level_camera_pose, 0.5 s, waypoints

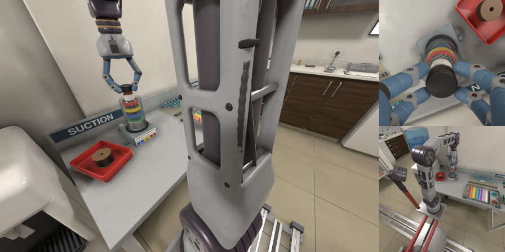R -221 137 442, -1 100 0, -90 0 -44, 30, tips 18 -23 147, 18 23 147, -18 23 146, -18 -23 146. Base. Camera 358, 0 57 82, 100 0 0
R445534360499600500410500456030t500500500i500500500m500500500r500500500 B500500500

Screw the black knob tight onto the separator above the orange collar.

R445534361500600501509501400029t500501500i500501500
